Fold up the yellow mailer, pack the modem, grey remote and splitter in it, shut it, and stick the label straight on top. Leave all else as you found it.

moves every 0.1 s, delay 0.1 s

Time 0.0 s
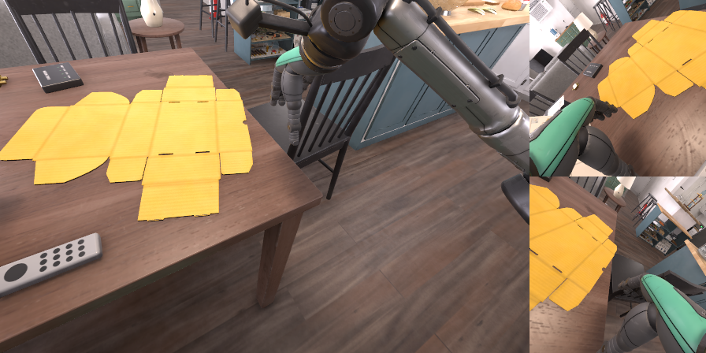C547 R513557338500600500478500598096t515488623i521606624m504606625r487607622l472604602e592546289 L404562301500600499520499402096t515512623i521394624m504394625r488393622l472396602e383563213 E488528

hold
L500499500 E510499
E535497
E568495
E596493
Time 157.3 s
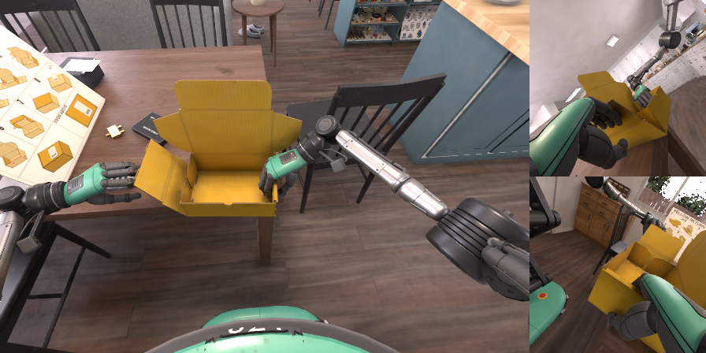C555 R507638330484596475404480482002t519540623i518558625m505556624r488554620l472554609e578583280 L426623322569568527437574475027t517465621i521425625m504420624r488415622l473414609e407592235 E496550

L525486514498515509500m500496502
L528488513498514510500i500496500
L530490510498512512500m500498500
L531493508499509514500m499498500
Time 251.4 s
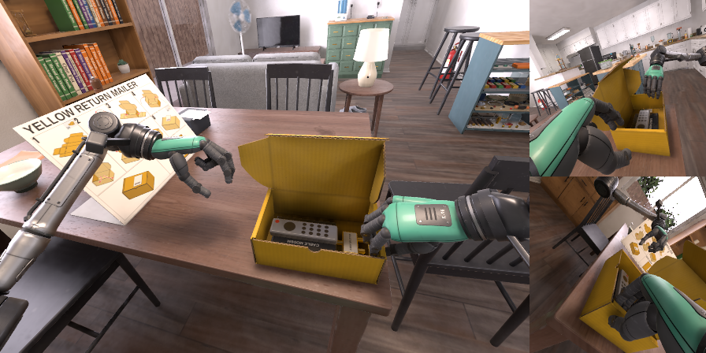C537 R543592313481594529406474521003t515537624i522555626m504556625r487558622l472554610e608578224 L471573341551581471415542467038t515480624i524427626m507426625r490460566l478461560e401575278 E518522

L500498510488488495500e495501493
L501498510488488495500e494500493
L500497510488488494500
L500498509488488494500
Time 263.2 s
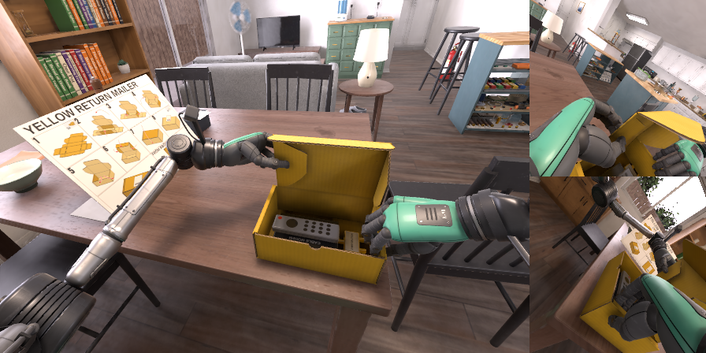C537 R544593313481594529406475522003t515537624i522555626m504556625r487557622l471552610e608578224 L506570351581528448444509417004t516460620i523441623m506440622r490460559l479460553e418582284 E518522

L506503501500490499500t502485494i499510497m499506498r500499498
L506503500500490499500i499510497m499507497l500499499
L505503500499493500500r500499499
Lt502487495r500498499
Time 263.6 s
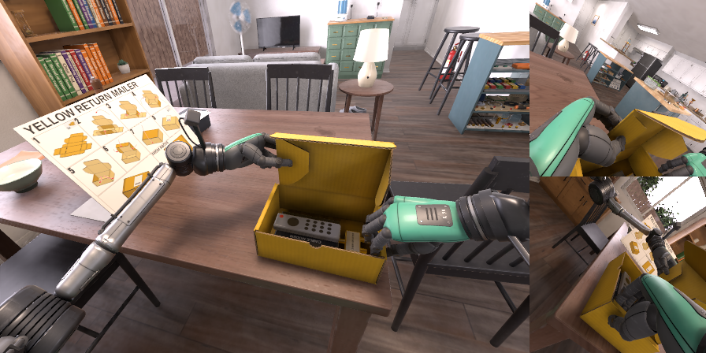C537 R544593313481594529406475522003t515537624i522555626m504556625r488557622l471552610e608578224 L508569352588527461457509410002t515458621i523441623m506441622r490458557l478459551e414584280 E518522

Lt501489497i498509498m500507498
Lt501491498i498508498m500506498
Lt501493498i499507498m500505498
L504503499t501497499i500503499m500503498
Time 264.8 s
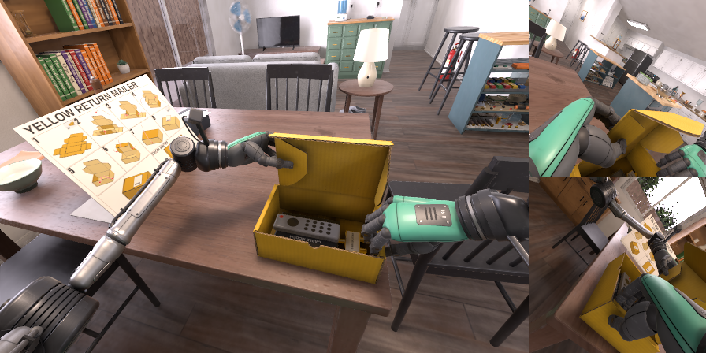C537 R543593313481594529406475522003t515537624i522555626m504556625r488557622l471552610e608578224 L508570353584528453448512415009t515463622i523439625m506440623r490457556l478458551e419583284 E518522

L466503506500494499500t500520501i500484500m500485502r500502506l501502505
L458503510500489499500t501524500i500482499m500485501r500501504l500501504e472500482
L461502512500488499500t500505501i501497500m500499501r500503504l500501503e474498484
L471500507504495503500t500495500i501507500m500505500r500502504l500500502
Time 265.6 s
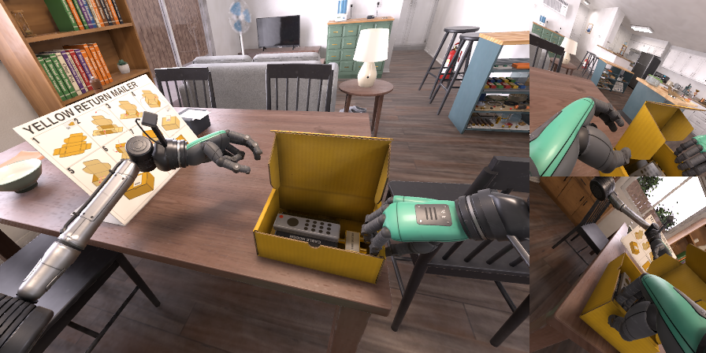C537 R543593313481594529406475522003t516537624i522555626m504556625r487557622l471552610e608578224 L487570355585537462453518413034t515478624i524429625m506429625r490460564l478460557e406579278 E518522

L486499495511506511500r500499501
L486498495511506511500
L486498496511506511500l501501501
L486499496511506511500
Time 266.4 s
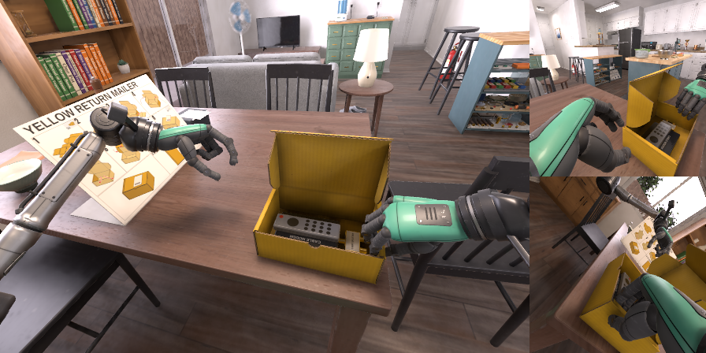C537 R543593313481594529406475522003t515537624i522555626m504556625r487557622l471552610e608578224 L473569350558575469430527434033t515477625i524429625m506429625r490460566l479461559e398570278 E518522

L486499495511506510500
L487500495510506510500
L488500495510506510500
L492500498
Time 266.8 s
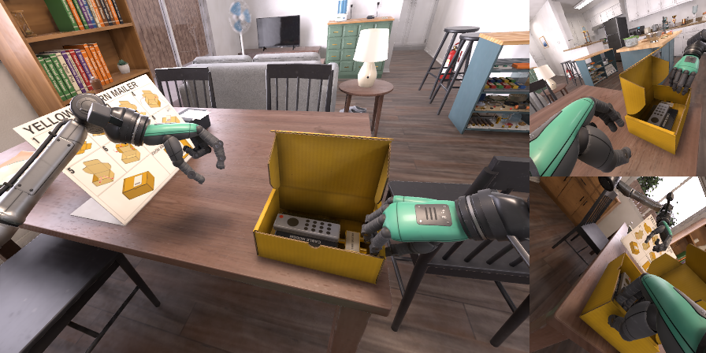C537 R543593313481594529406475522003t515537624i522555626m504556625r487557622l471552610e608578224 L467569347545586477421526444033t515477625i524429625m506429625r490460566l479461559e394566277 E518522

L498501500502501502500
L500502502
hold
R499514501t503529487i498482493m501493497r500496498 L501501502499500500500
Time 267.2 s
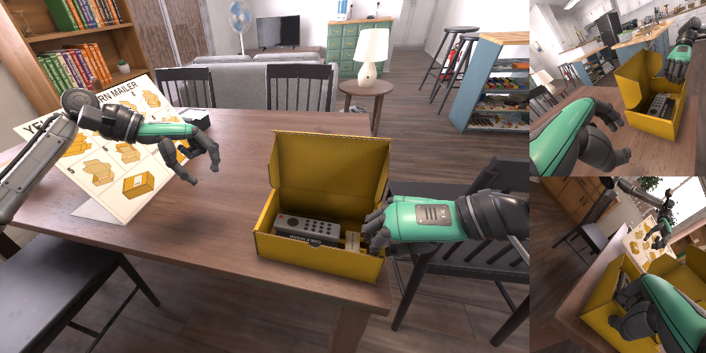C537 R543593313481594529406475522003t516537624i522555626m504556625r487557622l471552610e608578224 L464569346537591482417524449033t515477625i524429625m506429625r490460566l479461559e393565276 E518522

R499511501t501510497i499494498m500497499r500499500l501500500 L501501502
R499507501t500499500i499500500m500501500r500501500l500501500
R499505501t500499500i499501500r500501500l500502500
R499502501t500501500i499499500r500500499l500501500
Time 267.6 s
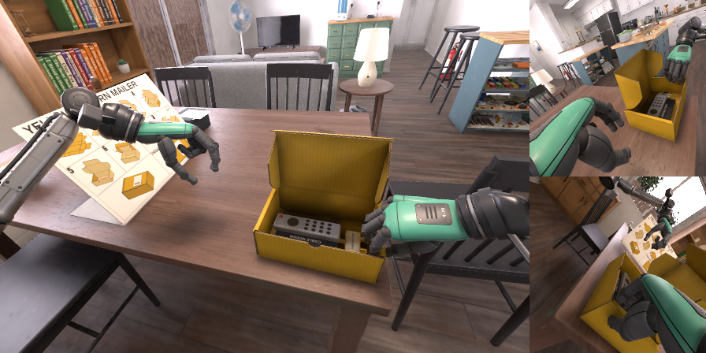C537 R543592313481594528406475522006t516536624i523556627m504557625r487558622l471552610e608578224 L464568346537591482417524449033t515477625i524429625m506429625r490460566l479461559e393565276 E518522

R499493500498502500500t500501500i499500500r500501500l500502500
R501483498498505500500t500498499i499503499m500504500r500504500l500503500
R508477495499505500500t500492499i500511498m500509500r500509500l500512500
R515478492499504500500t499486499i500519497m500513499r501510500l500517500
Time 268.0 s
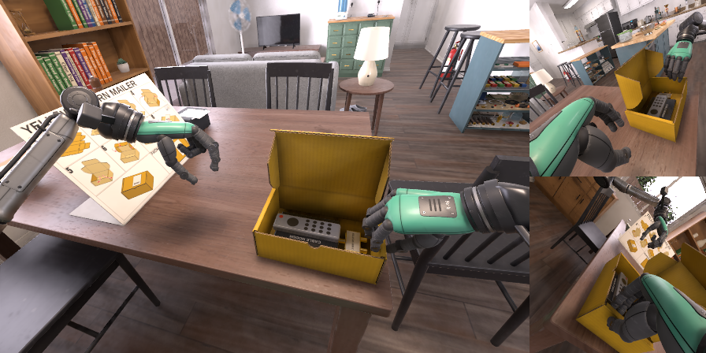C537 R544588312483595526407475527011t516534624i522559626m504560625r487561622l471555609e608576224 L464568345537591482417524449033t515477625i524429625m506429625r490460566l479461559e393564275 E518522

R525482489t499483500i499520498m500515500r500514500l501520500
R532486487i499512500m500512500r500512500l500514500
R535488486t500494501i499504501r500509500l501511499
R533488487500501501500t500499501i500498501m500502500r500503500l501504499
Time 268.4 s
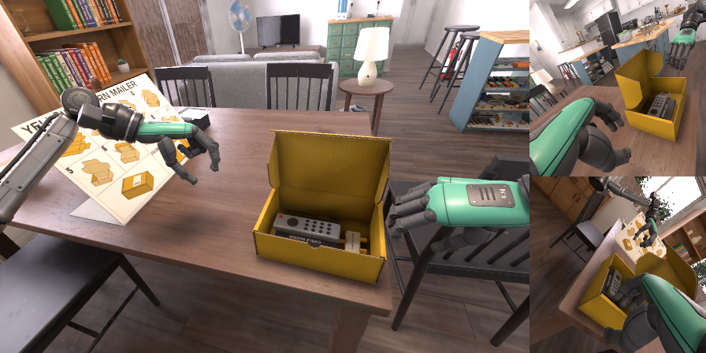C537 R554581308483595527408476530044t515517624i521579624m504575625r487575622l472575610e613572219 L464568345537591482417524449033t515477625i524429625m506429625r490460566l479461559e393564275 E518522

R521485494497507503500t500495500i500503500m500505500r500505500l501506500
R508482502495513505500i500504500l500505500
R501481505494515506500r500504500l500504500
R500481505493516507500
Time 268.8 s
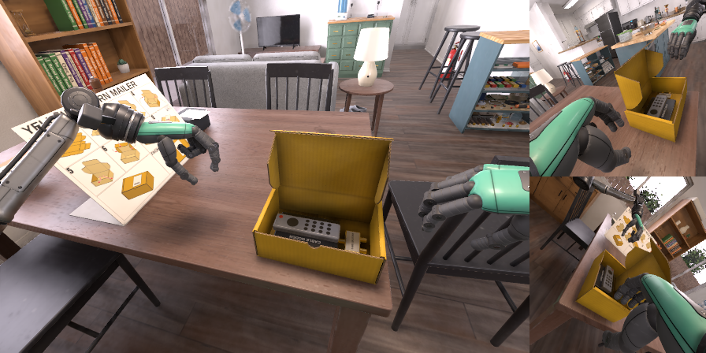C537 R563573305481595524414472543054t514512624i521582625m504581625r487582622l472584609e617568213 L464569346537591482417524449033t515477625i524429625m506429625r490460566l479461559e393565275 E518522

R501481505494516507500
R501481506494516506500
R501481505494516506500
R501480505494516507500
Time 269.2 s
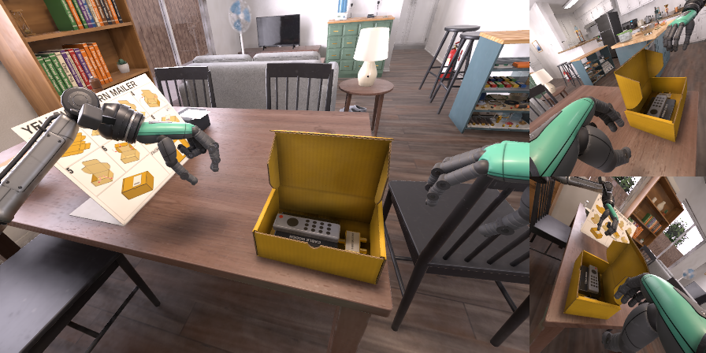C537 R563565308477595520430470564056t514511624i521582625m504582625r487583622l472585609e618565214 L464569346537591482417524449033t515477625i524429625m506429625r490460566l479461559e393565275 E518522

R502481505494516507500
R502481505494516507500
R501481505494516507500e503489505
R500481506494516506500
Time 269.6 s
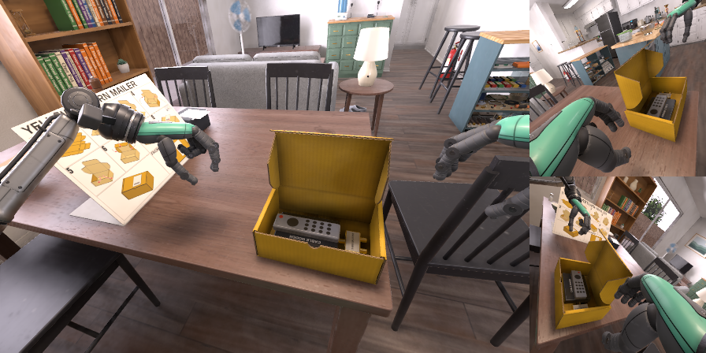C537 R564557309473595517448470580056t514511624i521582625m504582625r487583622l472585609e619562216 L464569346537591482417524449033t515477625i524429625m506429625r490460566l479461559e393564275 E518522

R499480507494516506500
R497481508494517506500
R493481511494517505500
R487481515494516503500
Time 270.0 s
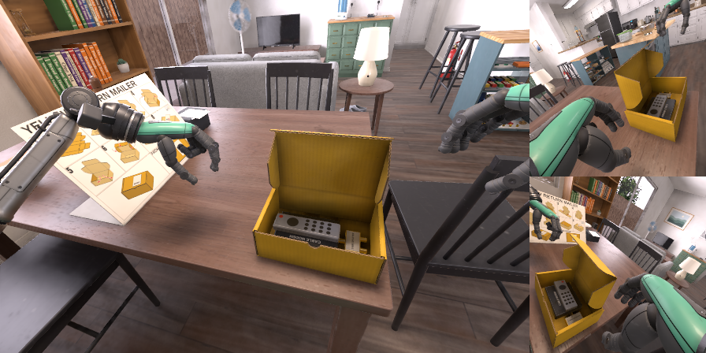C537 R563548313468593515475476594056t514511624i521582625m504582625r487583622l472585609e619557221 L464568345537591482417524449033t515477625i524429625m506429625r490460566l479461559e393564275 E518522

R477484522495515499500
R467488528496513496500
R460492532497510493500
R458495533498508492500
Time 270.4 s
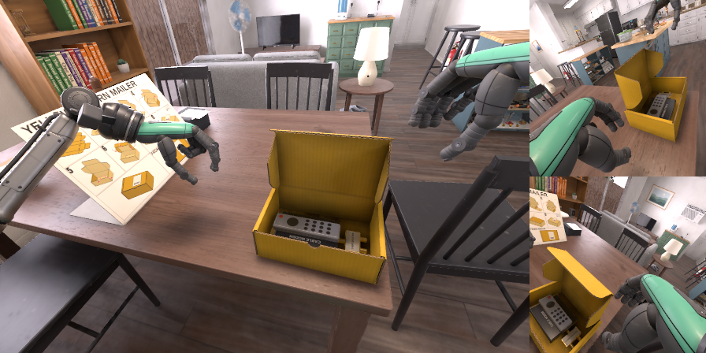C537 R552541323473595514495484599056t514511624i521582625m504582625r487583622l472585609e613552238 L464569345537591482417524449033t515477625i524429625m506429625r490460566l479461559e393564275 E518522

R458496533498507491500
R459496532498507491500
R458497532498507491500
R458497533498507492500
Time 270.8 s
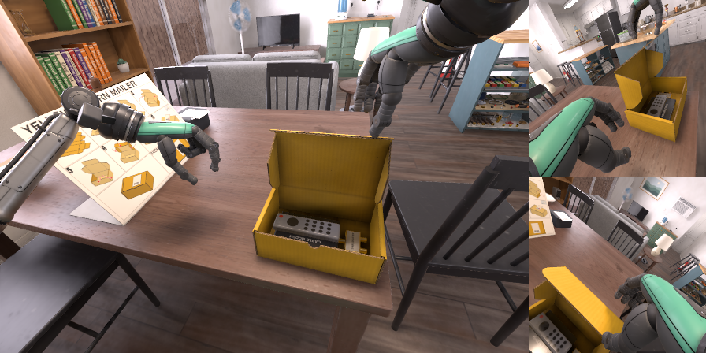C537 R536540336486598513503487599056t514511624i521582625m504582625r487583622l472585609e597543258 L464569345537591482417524449033t515477625i524429625m506429625r490460566l479461559e393564275 E518522

R459497534498507492500e448472528
R462498531498507492500e449471521
R476499519499504494500e466483511
R492500506500501498500
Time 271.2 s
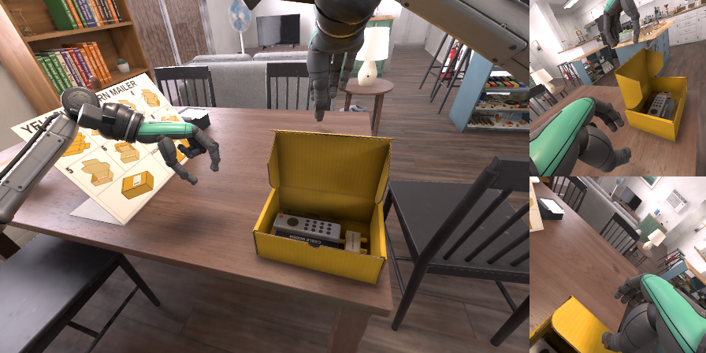C537 R519539349499600510512490599056t514511624i521582625m504582625r487583622l472585609e575532270 L464569345537591482417524449033t515477625i524429625m506429625r490460566l479461559e393564275 E518522

hold
hold
R500500500
hold
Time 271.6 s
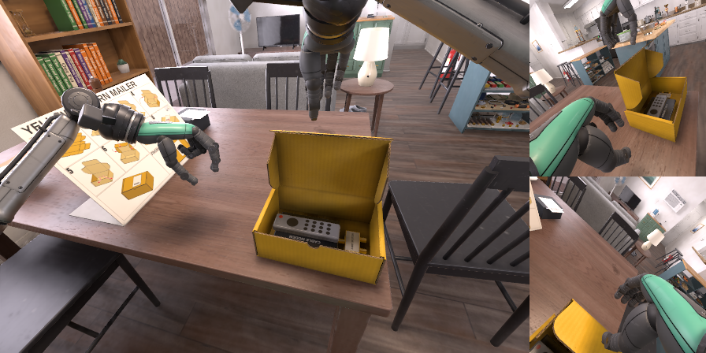C537 R517539351501600510513490599056t514511624i521582625m504582625r487583622l472585609e572531271 L464569346537591482417524449033t515477625i524429625m506429625r490460566l479461559e393565275 E518522

R499499500
R498498499
hold
hold
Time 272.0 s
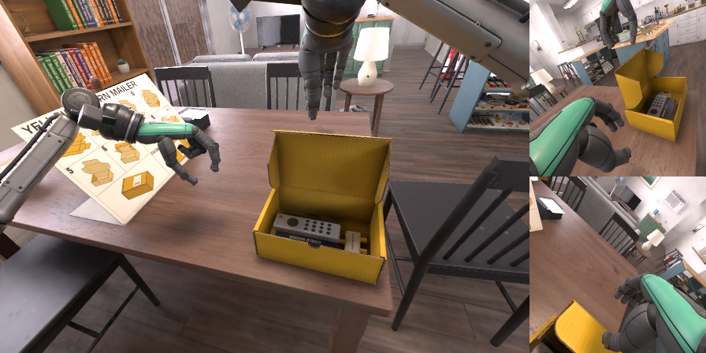C537 R517538351501600510513490599056t514511624i521582625m504582625r487583622l472585609e571530271 L464569346537591482417524449033t515477625i524429625m506429625r490460566l479461559e393565275 E518522

R500501499
R500507496498500500500
R500514494495501501500
R498518493493500501500
R497521492492500501500t501502500i500499500r500499500l500499500
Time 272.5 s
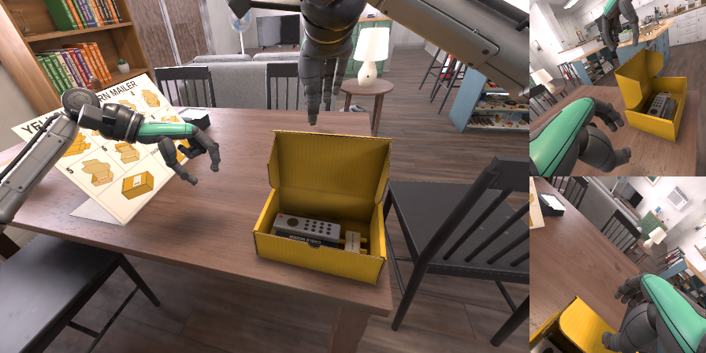C537 R517541350501600508513492599056t514511624i521582625m504582625r487583622l472585609e572532271 L464569346537591482417524449033t515477625i524429625m506429625r490460566l479461559e393565275 E518522

R497523493493500501500m500499500
R498524494494500501500t501504500i500497500m500497500r500497500l500497500
R497522491498500500500t501505500i500498500m500499500r500496500l500497500
R496519486503500500500t501515499i500493500m500497500r500498500l500499500
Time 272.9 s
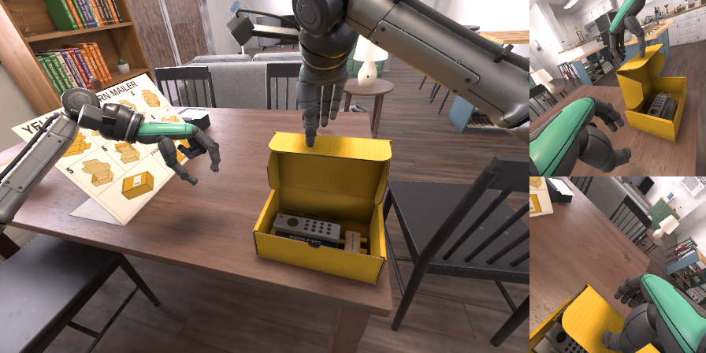C537 R516551346499600496513504599054t515512624i521581625m504581625r488582622l472583609e571536271 L464569346537591482417524449033t515477625i524429625m506429625r490460566l479461559e393565275 E518522

R495516482507500499500t502523497i500489499m500495499
R495516480510500498500t501498501i500500501m500499500
R494518480511500498500t501490501i500503500e518514492
R494520481511500499500t500487501m500501501r500499500l500499500
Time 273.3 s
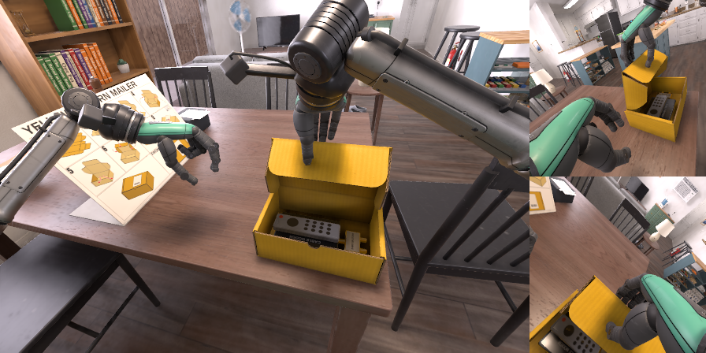C537 R514558339501600505513495599036t515525623i521576625m504577625r488579622l472582609e577543269 L464569346537591482417524449033t515477625i524429625m506429625r490460566l479461559e393565275 E518522

R494520482511500498500t500491500
R495519483512500498500
R496518484515500498500
R497518486516500498500t500506500i500498500m500498499r500496500l500496500
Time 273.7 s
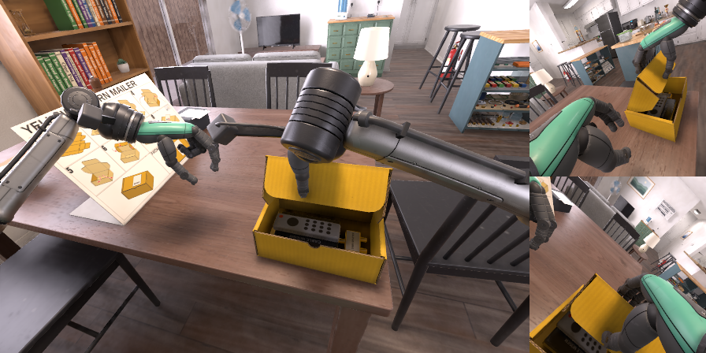C537 R511566332503597522513478597053t515511624i521580625m504578626r488579622l472581609e583549266 L464568345537591482417524449033t515477625i524429625m506429625r490460566l479461559e393564275 E518522

R497519488517500497500t500511499i500497500r500495500l500495500
R497521489517500497500t500508500i500498500r500497500l500497500
R497523490516500498500t500501500i500499500m500500501r500502500l500502500e505511493
R498523491513500498500t500497500m500500501r500503500e503510495
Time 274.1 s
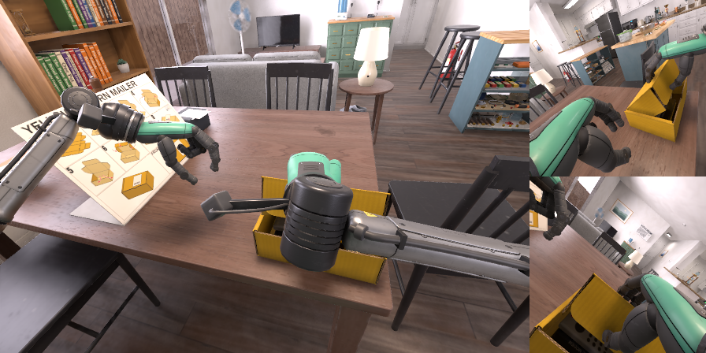C537 R510573327506589546512454588050t515514624i521580625m504578625r488575622l472577609e587555262 L464568346537591482417524449033t515477625i524429625m506429625r490460566l479461559e393565275 E518522

R499515495508500499500l500503500e501507497
hold
hold
R501501502
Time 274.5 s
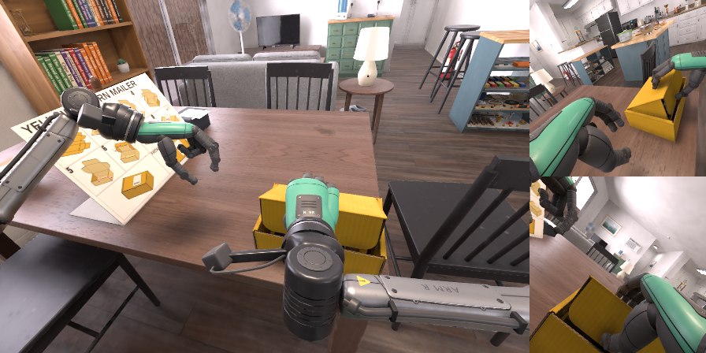C537 R509579325507582557512443581055t515509624i521580625m504578626r488578622l472580609e588558261 L464568345537591482417524449033t515477625i524429625m506429625r490460566l479461559e393564275 E518522

R500502501t500499500i500503500m500503500r500504500l500503500
R499505499499500500500t500494500i500509500m500511500r500510500l500510500
R497508497497500500500i500510500m500512499
R496505497491500501500
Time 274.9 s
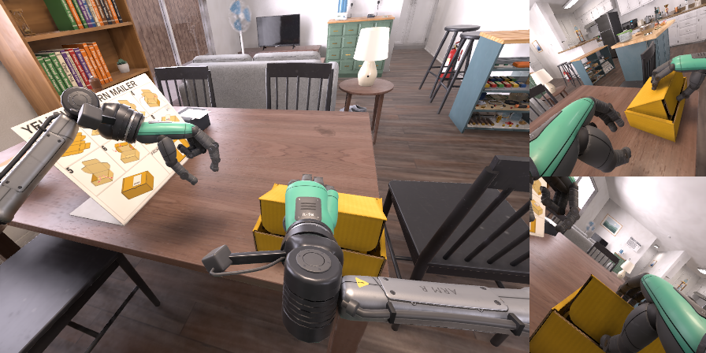C537 R509580324507583556512444582064t515506624i521586625m504585626r488584622l472588609e588559261 L464569345537591482417524449033t515477625i524429625m506429625r490460566l479461559e393564275 E518522

R495502497486500502500t501494500i500502500m500502500r500503500l501501500
R496500496484500502500t501491500i500503500m500502500r500505500l501503499
R496500494484500502500t500498500
R497500494484500503500t500501500m501500500l500503499e495496504
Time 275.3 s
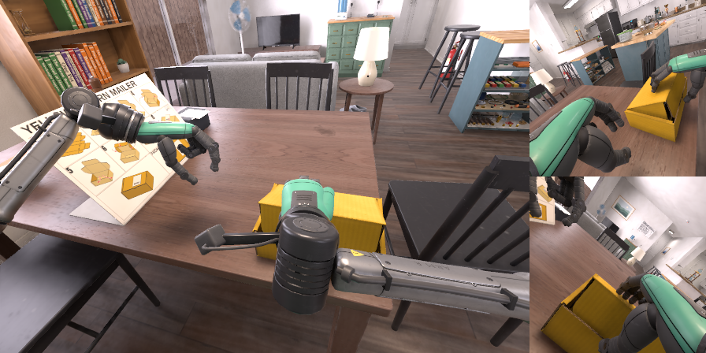C537 R507581322505592538513461591078t515500624i520593625m503592625r487590622l473591608e585559262 L464569345537591482417524449033t515477625i524429625m506429625r490460566l479461559e393564275 E518522

R497500494483500503500t500500501i501501500m501502500r500504500l500504499
R498499496483499502500i501500501m501501501r500503500
R499499497484499502500t500498500
R499499498484500503500
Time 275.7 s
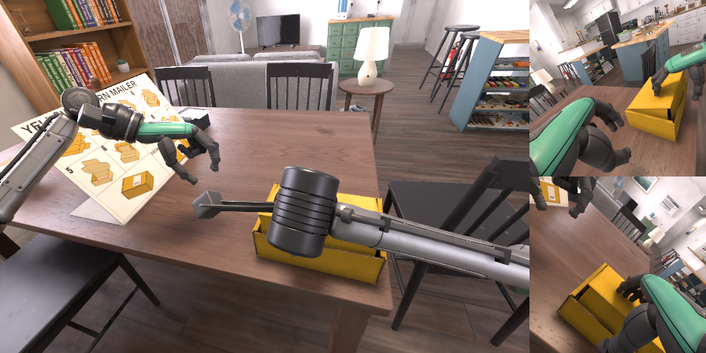C537 R506581319502599514514485598082t515499625i521596625m504597625r487594622l473594607e583558263 L464569345537591482417524449033t515477625i524429625m506429625r490460566l479461559e393564275 E518522

R499500498483500503500m500497500e494491505
R499501499483500502500i500498500e496484506
R499501500485500502500m500496500e497484506
R500502500491500502500m500496500
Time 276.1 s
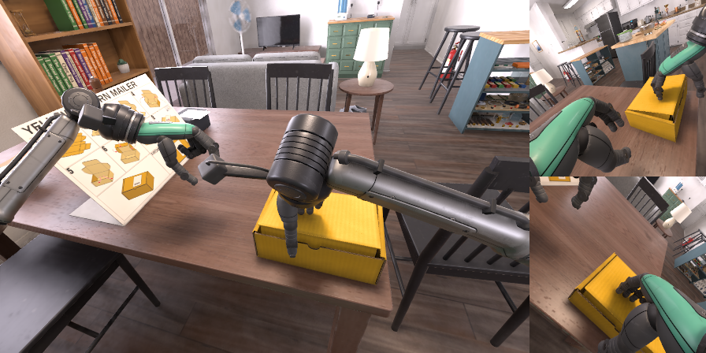C537 R506582318498599490514510599081t515499624i521594626m504596625r487595622l473594607e580555266 L464569346537591482417524449033t515477625i524429625m506429625r490460566l479461559e393565275 E518522

Rm500496500
hold
hold
hold
hold
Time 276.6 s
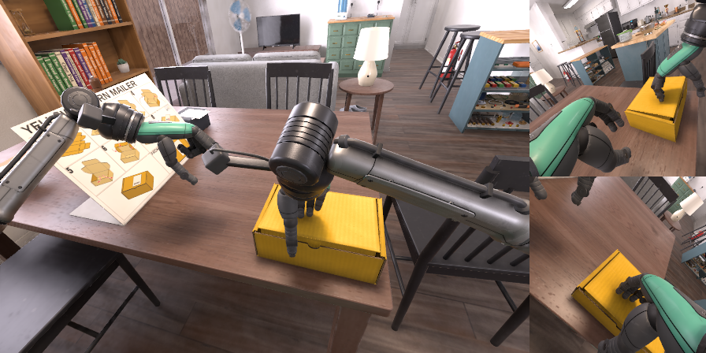C537 R506582317497599485514515598079t515499624i521594626m504593625r487595622l473594607e580553266 L464569345537591482417524449033t515477625i524429625m506429625r490460566l479461559e393564275 E518522

R501499500
Rm500500501
R501500500m500501500
Rm500502500
hold
Rm500502500
R500502499
R500505499m500502500
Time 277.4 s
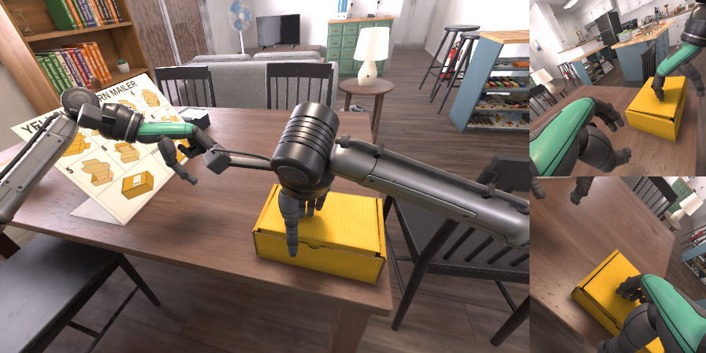C537 R506582317497599485514515598079t515499624i521594626m504593625r487595622l473594607e580553266 L464569345537591482417524449033t515477625i524429625m506429625r490460566l479461559e393564275 E518522

R500506500
hold
hold
R500501500
